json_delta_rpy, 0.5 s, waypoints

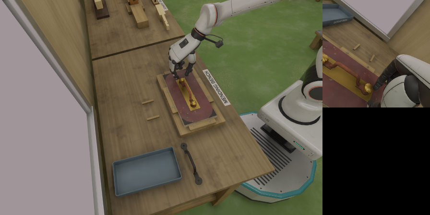R 389 -444 80, 0 1 -100, 95 -30 0, 13, tips 20 42 176, 21 92 178, 9 62 105, -14 57 94, -31 56 85. Base. Camera 808 82 754, -27 -51 -81, -82 56 -8

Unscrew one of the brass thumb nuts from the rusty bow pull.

{"arm": {"position": {"x": 23.8, "y": 34.6, "z": 0.0}, "rotation": {"roll": -0.3, "pitch": 0.2, "yaw": 0.2}, "thumb": {"thumb_x": 0.9, "thumb_y": -0.8, "thumb_z": 0.0}, "index": {"index_x": 0.6, "index_y": -2.5, "index_z": -0.7}, "middle": {"middle_x": -0.3, "middle_y": -0.8, "middle_z": -1.4}, "little": {"little_x": 0.2, "little_y": 0.1, "little_z": 0.0}}, "base": {"forward": 0.1, "left": 0.3, "turn_left": 0.0}}
